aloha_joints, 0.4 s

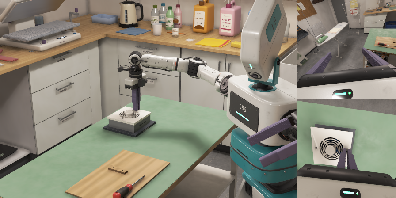R joints 30 89 -21 65 -94 98 28, 334 -693 81, 0 0 -100, -80 -60 0, 7. L joints 0 82 65 100 -78 94 -11, 402 492 426, 85 -26 -46, -34 -94 -9, 128. Torso joints 335. Base. Camera 1040 1417 993, -32 -88 -36, -94 35 -1
[0.006, 1.425, 1.133, 1.739, -1.364, 1.634, -0.188, 1.00, 0.520, 1.557, -0.361, 1.140, -1.646, 1.710, 0.493, 0.06, 0.335, 0.000, 0.000, 0.000]

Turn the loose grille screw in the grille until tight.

[0.005, 1.425, 1.133, 1.739, -1.364, 1.634, -0.188, 1.00, 0.511, 1.564, -0.363, 1.145, -1.636, 1.701, 1.386, 0.00, 0.335, 0.000, 0.000, 0.000]
